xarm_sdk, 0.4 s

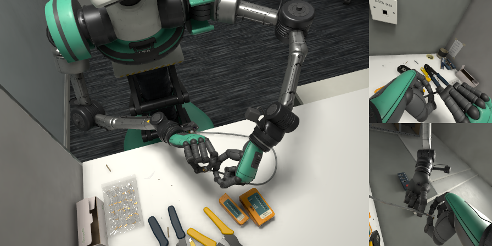R 602 82 168, 97 8 -23, 15 55 82, 0, tips 18 36 106, 20 54 107, 6 45 63, -10 43 56, -22 42 51. L 597 100 146, -29 -75 -59, -96 24 16, 0, tips 18 -37 107, 19 -51 108, 7 -45 62, -10 -43 55, -22 -42 51. Camera 842 19 791, -54 6 -84, 24 97 -9
right.set_servo_cartesian([601.8, 82.0, 168.0, 105.7, 31.5, 103.1])
right.set_gripper_position(0)
right.move_thumb(18.4, 36.0, 105.9)
right.move_index(20.3, 54.3, 107.5)
right.move_middle(6.3, 45.1, 62.5)
right.move_ring(-10.0, 42.8, 55.6)
right.move_little(-22.0, 42.5, 50.7)
left.set_servo_cartesian([597.5, 99.5, 145.6, 164.9, -52.4, -92.2])
left.set_gripper_position(0)
left.move_thumb(17.8, -36.8, 106.7)
left.move_index(19.3, -50.8, 108.5)
left.move_middle(6.6, -44.7, 62.1)
left.move_ring(-10.4, -43.3, 55.5)
left.move_little(-22.1, -42.2, 50.6)

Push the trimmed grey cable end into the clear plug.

right.set_servo_cartesian([601.8, 82.3, 167.6, 105.7, 31.5, 103.1])
right.move_thumb(19.5, 46.1, 99.9)
right.move_index(20.8, 43.3, 100.5)
right.move_ring(-10.2, 42.8, 55.6)
right.move_little(-21.5, 42.0, 51.0)
left.set_servo_cartesian([598.3, 101.1, 148.8, 164.9, -52.4, -92.2])
left.set_gripper_position(2)
left.move_thumb(18.8, -49.8, 98.8)
left.move_index(22.2, -37.8, 98.6)
left.move_middle(6.6, -44.6, 62.5)
left.move_ring(-10.6, -43.6, 55.3)
left.move_little(-21.4, -41.3, 51.2)
